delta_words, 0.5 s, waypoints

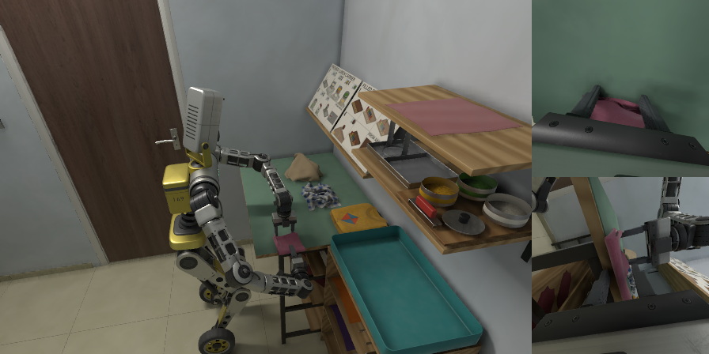R 68 1040 1008, -16 0 99, 0 -100 0, 40. L 41 1034 1125, 0 100 0, 99 0 17, 68. Base. Camera 1826, -3 53 85, 100 5 0

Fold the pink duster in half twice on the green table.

R right 0 tipaway 0 close 20 L tipaway 0 open 1 B500500500
